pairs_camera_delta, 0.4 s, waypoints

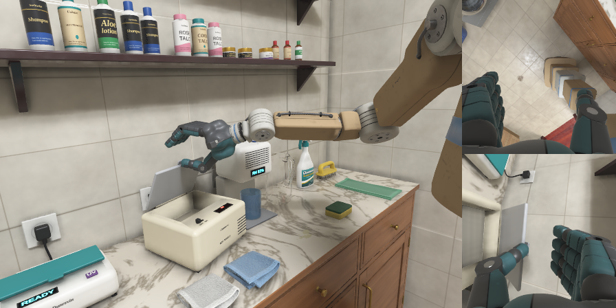R -150 -7 870, -89 28 36, -34 -93 -11, 49, tips 0 -36 180, 43 39 184, 14 39 184, -14 39 184, -43 39 184. L 91 62 -54, 6 97 22, 9 -23 97, 156, tips 0 97 180, 43 -93 183, 14 -93 183, -14 -93 183, -43 -93 183. Camera 1339, -5 -97 -23

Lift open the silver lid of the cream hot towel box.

R: position x=-52 y=-28 z=+31 rotation rx=+0.2 ry=+0.0 rz=+0.3 grip=+9 thumb thumb_x=+0 thumb_y=-9 thumb_z=+0 index index_x=+0 index_y=+1 index_z=+0 middle middle_x=+0 middle_y=+1 middle_z=+0 ring ring_x=+0 ring_y=+1 ring_z=+0 little little_x=+0 little_y=+1 little_z=+0 | L: position x=+1 y=+0 z=+0 rotation rx=-0.1 ry=+0.0 rz=-0.1
